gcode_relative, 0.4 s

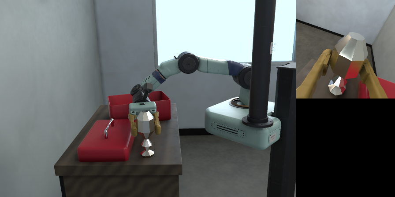R 135 419 84, -79 56 -23, 58 82 0, 52. Camera -432 884 391, 73 -62 -28, -66 -75 -5

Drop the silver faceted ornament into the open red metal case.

G91 G1 X3.6 Y-10.2 Z21.8 A0.5 B-2.6 C2.3 S42.4
